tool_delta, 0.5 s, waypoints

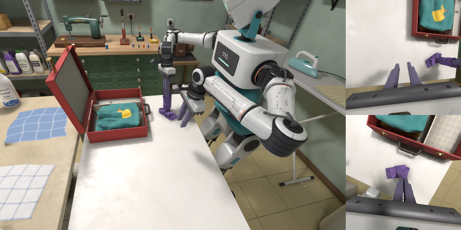R 3 574 892, 4 98 -18, -44 18 88, 4. L 77 527 607, -18 97 17, -39 -23 89, 28. Base. Camera 681, 4 63 78, 100 -7 0

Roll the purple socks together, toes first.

R496537511516502518496 L480534523504497488500 B500500500
